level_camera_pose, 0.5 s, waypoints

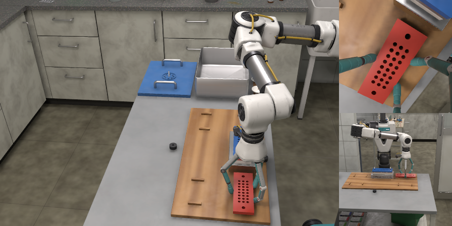R 193 860 849, 1 100 0, 99 0 -14, 64, tips 0 -46 199, 28 20 198, -28 20 198. Camera 889, -2 56 83, 100 4 0
R548715462501600500599500486064t500500500i500500500m500500500

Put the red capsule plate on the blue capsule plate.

R549696464500600500599500486049t500515498i494483497m504488499
